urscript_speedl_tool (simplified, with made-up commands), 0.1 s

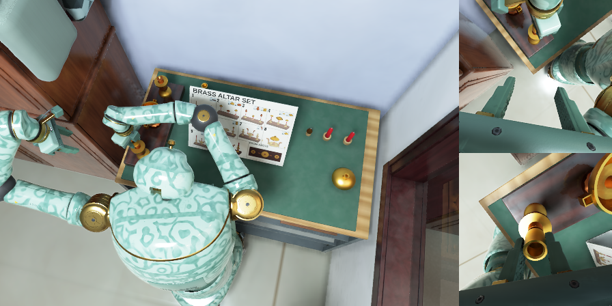R -397 1246 511, 0 100 0, 49 0 87, 28. L -534 1034 425, 28 95 15, 45 1 -89, 58. Base. Camera 1444, -2 94 35, 100 2 0

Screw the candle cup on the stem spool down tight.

right: speedl(in_tool([0.000, 0.000, 0.000, 0.00, 0.00, 2.02]), a=5)
right: rq_move(203)
left: speedl(in_tool([0.000, 0.000, 0.000, 0.00, 0.00, 0.00]), a=5)
left: rq_move(121)
set_base([0.000, 0.000, 0.00])
